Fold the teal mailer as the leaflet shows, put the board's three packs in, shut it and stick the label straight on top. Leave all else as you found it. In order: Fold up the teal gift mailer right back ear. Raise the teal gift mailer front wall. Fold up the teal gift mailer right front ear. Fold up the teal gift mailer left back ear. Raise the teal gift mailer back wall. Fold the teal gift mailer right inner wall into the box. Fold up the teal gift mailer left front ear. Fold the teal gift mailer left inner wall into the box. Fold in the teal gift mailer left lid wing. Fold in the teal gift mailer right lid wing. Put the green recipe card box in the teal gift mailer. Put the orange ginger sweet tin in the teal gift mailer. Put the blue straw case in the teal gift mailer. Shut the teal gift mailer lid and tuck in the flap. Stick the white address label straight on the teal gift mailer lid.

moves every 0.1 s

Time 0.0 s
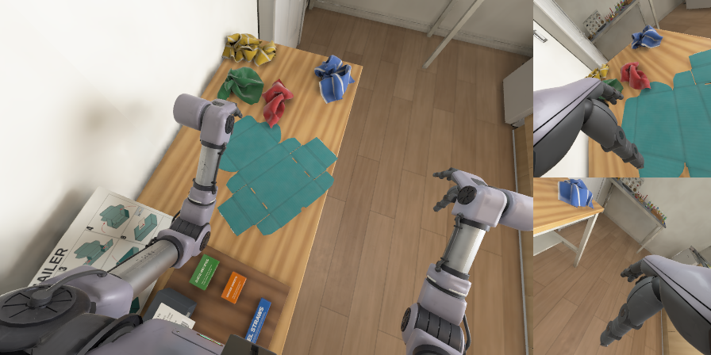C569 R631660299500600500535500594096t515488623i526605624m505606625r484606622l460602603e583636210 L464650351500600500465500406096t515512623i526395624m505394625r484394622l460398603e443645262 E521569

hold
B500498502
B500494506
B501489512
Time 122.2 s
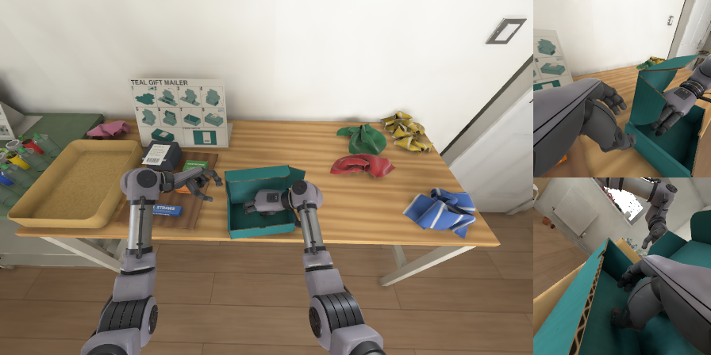C552 R484673341458589516409458497039t515522619i523576625m505577626r489540566l473537560e531634258 L450646348563576485464512407045t515483624i523423625m505423625r489460566l473462559e421636256 E500552

R490507498 L490500500 B500491500
R493508497t500489503 L493501499 B500493500
L496501499
R498508497
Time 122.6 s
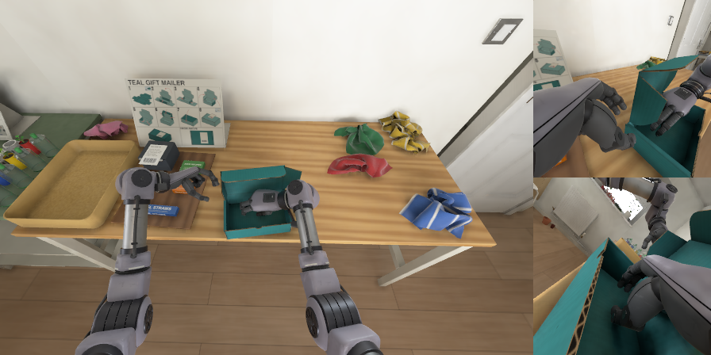C552 R481673341458589517409458497038t516524620i523576625m505577626r489540566l473537560e529634258 L446646348563576485464512407045t515483624i523423625m505423625r489460566l473462559e419636256 E500552

Rt499486503
Rt499485503
Rt499485503
Rt499484503
Rt499484503
Rt498483503
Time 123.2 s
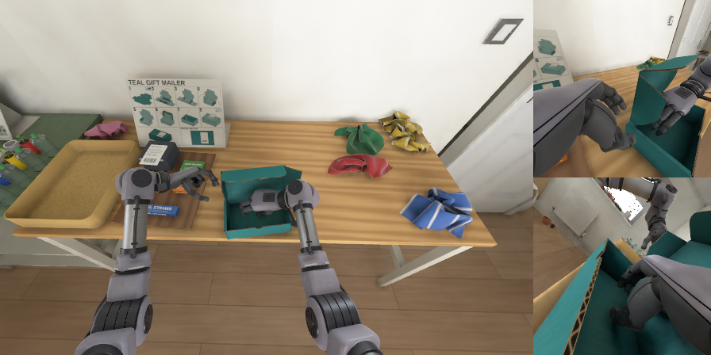C552 R481673341458589517409458497039t516523621i523576625m505577626r489540566l473537560e529634258 L446646348563576485464512407045t515483624i523423625m505423625r489460566l473462559e419636256 E500552

Rt498482503
hold
Rt498481503
R500499498500499500500t497480502 L501500496502501501500
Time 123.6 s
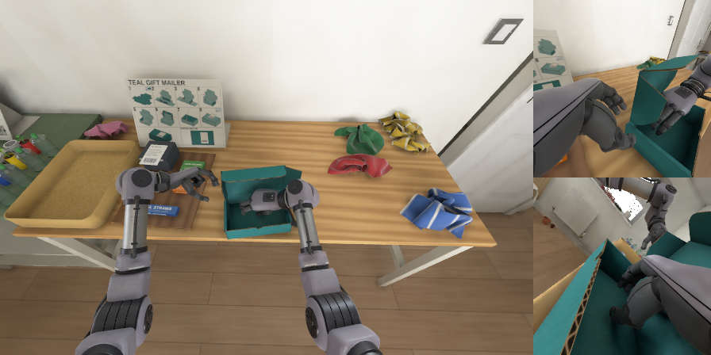C552 R481672341459590516409458497040t516522624i523576625m505577626r489540566l473537560e529634258 L446646348563577485464512408045t515483624i523423625m505423625r489460566l473462559e419636256 E500552

R499496497500496500500t497479502 L502500488507503502500
R504493496500494501500t498483500 L505500479512505504500
R514485494500494501500 L508500470517507506500
R526475493501497502500t500501500 L509500464521509506500
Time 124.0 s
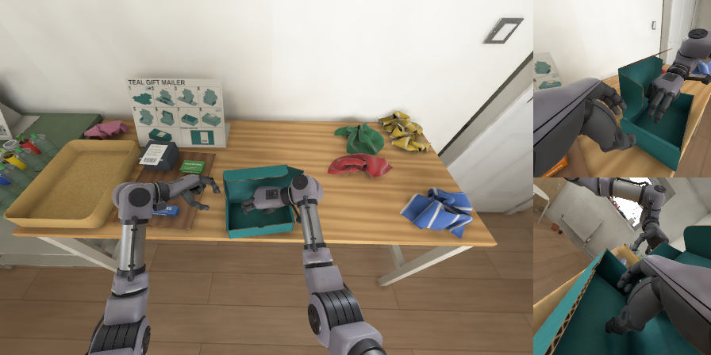C552 R484666339457589514410458490059t514502625i523576625m505577626r489540566l473537560e530633259 L449646338556583497455528415045t515483624i523423625m505423625r489460566l473462559e418642247 E500552

R538468491503503503500t501511500 L508500463522510506500
R548465492504508505500t501513500 L511501465523510507500
R551470496502510506500t501510499 L515503473522510507500
R553474505498512507500 L520505483521510508500
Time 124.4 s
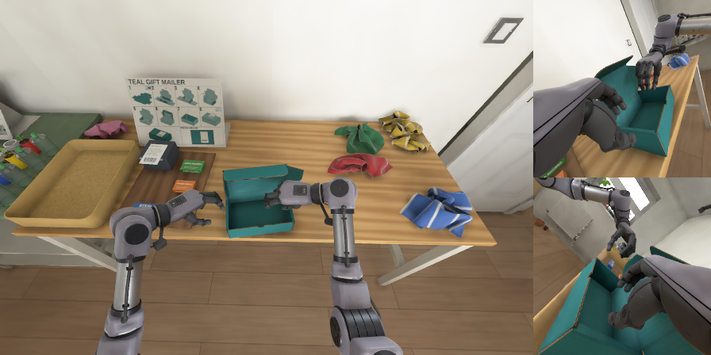C552 R502654337454586522412453497047t515515625i523576625m505577626r489540566l473537560e543641253 L453647326548586517441546434045t515483624i523423625m505423625r489460566l473462559e416651230 E500552

R556479517493514509500 L527508495521510510500
R559484524489514510500 L533511502521510510500
R560485527488514510500 L535511505520511510500
R552487526488514509500 L532513506519512511500
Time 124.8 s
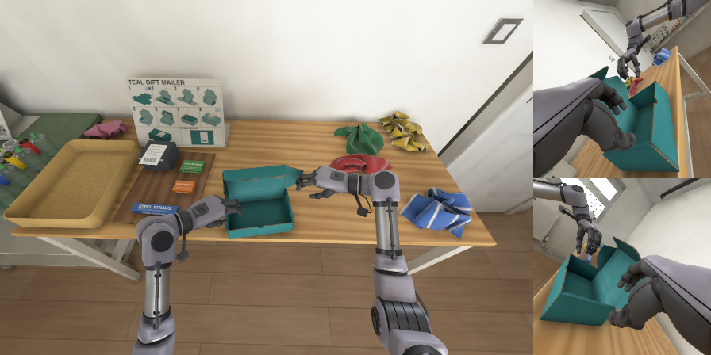C552 R530645348446582520422442526045t515517624i523576625m505577626r489540566l473537560e565637256 L467651326539583539423553464045t515483624i523423625m505423625r489460566l473462559e433655227 E500552

R542489525489513507500 L531517508518514511500
R528492525490511505500 L531523512514517511500
R509495525490508502500 L532530517509521513500
R494498525490506499500 L526533518504519512500
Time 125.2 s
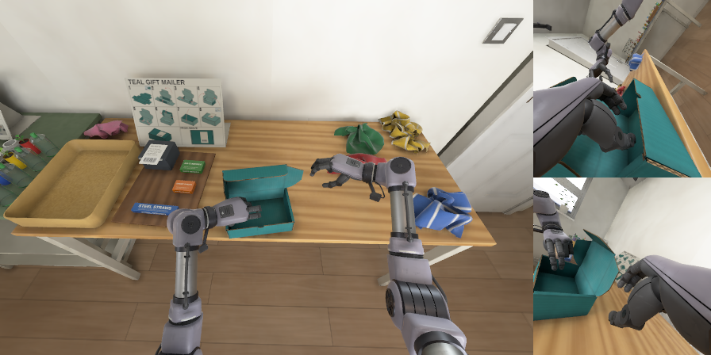C552 R539641358443581514431444546045t515517624i523576625m505577626r489540566l473537560e572629263 L481663333536582544409542496045t515483624i523423625m505423625r489460566l473462559e447652234 E500552

R488499525490506498500 L517533515502512508500
R489499524490505498500 L508527508501505503500
R489500523490505498500 L502521503
R490498522492505498500 L500514502
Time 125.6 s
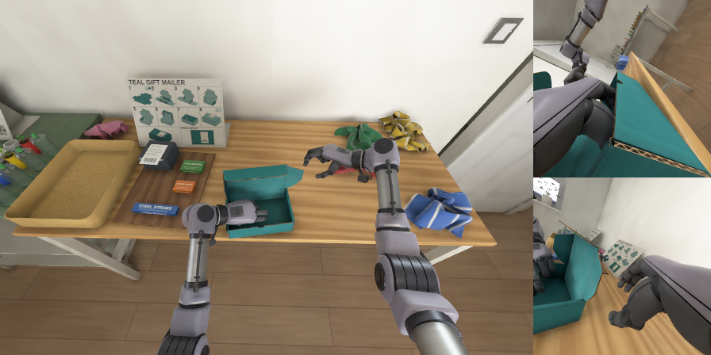C552 R534641367446584507433452557045t515517624i523576625m505577626r489540566l473537560e564617273 L484672336535583543407537504043t515481624i523423625m505423625r489460566l473462559e450649240 E500552

R492499518494504498500 L500513500
R496500510496503498500 L501512498t501506501
R499500504498502499500 L501511498t503509502
Lt505512502
